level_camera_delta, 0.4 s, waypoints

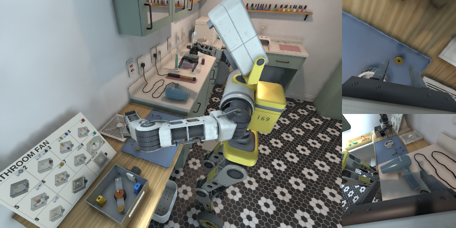R 117 533 1193, -44 57 -69, -85 0 53, 110. L -196 721 585, 0 100 1, -99 0 13, 52. Base. Camera 773, 0 64 76, 100 0 0

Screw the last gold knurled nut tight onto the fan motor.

R500499500500500500500 L500506500500500500500 B500500500
